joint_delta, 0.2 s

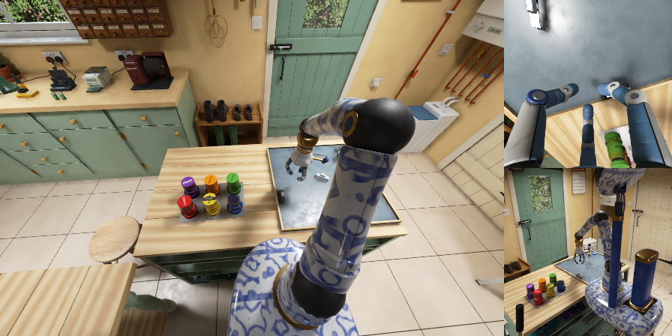R joints 26 29 18 106 -12 47 -131, 496 -96 115, 0 -1 -100, -62 78 -1, 34, tips 0 -25 147, 22 12 147, -22 13 147. Torso joints 582. Base. Head -4 50. Camera 17 145 742, 64 -5 -77, -8 -100 0

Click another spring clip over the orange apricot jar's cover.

R538540481441495517470501i500500500m499500500 B500500500
